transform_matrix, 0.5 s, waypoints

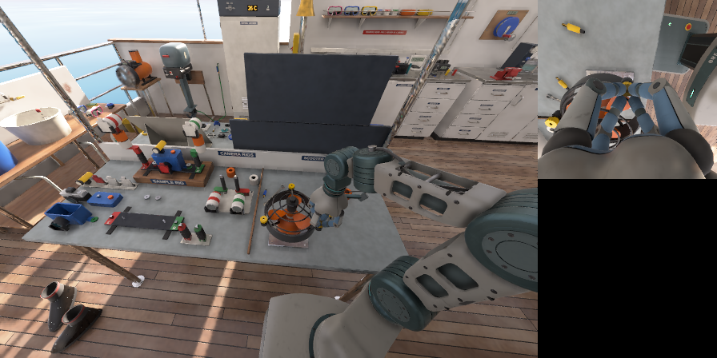R 389 50 186, 0 1 -100, -79 62 0, 13, tips 0 -16 158, 16 0 157, 0 16 157, -16 0 157. Base. Head 9 45. Camera 20 176 733, 70 11 -71, 16 -99 0
matrix: -0.619 -0.785 0.001 0.389 -0.785 0.619 0.005 0.050 -0.005 0.002 -1.000 0.186; gripper: 0.013; thumb: 0.000 -0.016 0.158; index: 0.016 0.000 0.157; middle: 0.000 0.016 0.157; ring: -0.016 0.000 0.157
base: 0.000 0.000 0.000
head: 0.162 0.785

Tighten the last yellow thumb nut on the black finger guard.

matrix: 0.188 -0.982 0.000 0.388 -0.982 -0.188 -0.002 0.050 0.002 0.001 -1.000 0.178; gripper: 0.014; thumb: 0.000 -0.017 0.158; index: 0.017 0.000 0.158
